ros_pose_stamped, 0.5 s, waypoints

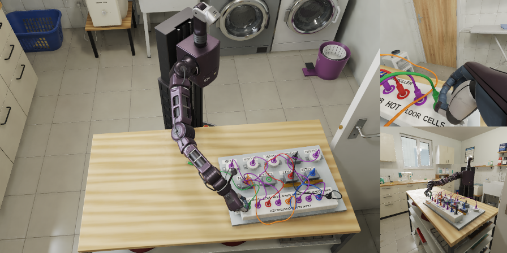R 696 -397 82, 44 56 -71, 80 -60 2, 0, tips 15 32 89, 17 40 90, 6 37 53, -8 35 48, -18 34 43. Base. Camera 984 -978 1427, -44 42 -79, 71 70 -3
pose: {position: {x: 0.6958, y: -0.3970, z: 0.0821}, orientation: {x: -0.824, y: -0.418, z: -0.348, w: 0.162}}
gripper: {position: 0.0000}
thumb: {thumb_x: 0.0151, thumb_y: 0.0323, thumb_z: 0.0890}
index: {index_x: 0.0167, index_y: 0.0404, index_z: 0.0898}
middle: {middle_x: 0.0057, middle_y: 0.0375, middle_z: 0.0531}
ring: {ring_x: -0.0083, ring_y: 0.0350, ring_z: 0.0479}
little: {little_x: -0.0181, little_y: 0.0344, little_z: 0.0432}
base: {forward: 0.0000, left: 0.0000, turn_left: 0.000}

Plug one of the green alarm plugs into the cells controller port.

pose: {position: {x: 0.6975, y: -0.3941, z: 0.0685}, orientation: {x: -0.825, y: -0.418, z: -0.343, w: 0.164}}
thumb: {thumb_x: 0.0171, thumb_y: 0.0490, thumb_z: 0.0791}
index: {index_x: 0.0198, index_y: 0.0261, index_z: 0.0785}
middle: {middle_x: 0.0057, middle_y: 0.0370, middle_z: 0.0535}
ring: {ring_x: -0.0083, ring_y: 0.0361, ring_z: 0.0468}
little: {little_x: -0.0181, little_y: 0.0354, little_z: 0.0423}
base: {forward: 0.0000, left: 0.0000, turn_left: 0.001}
